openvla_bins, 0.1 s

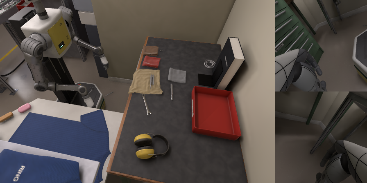R -414 169 1533, 7 59 80, 49 68 -55, 8, tips 17 33 122, 18 68 124, 7 47 79, -11 43 71. L -393 -276 1923, -2 64 77, -57 -64 52, 7, tips 17 -34 122, 18 -68 124, 7 -47 80, -11 -44 71. Base. Camera 1820, -1 -62 -78

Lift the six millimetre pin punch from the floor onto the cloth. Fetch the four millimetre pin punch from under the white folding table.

127 132 134 128 128 128 18 128 128 128 128 128 128 128 128 128 128 128 128 128 132 133 128 128 128 17 128 128 128 128 128 128 128 128 128 128 128 128 128 128 128
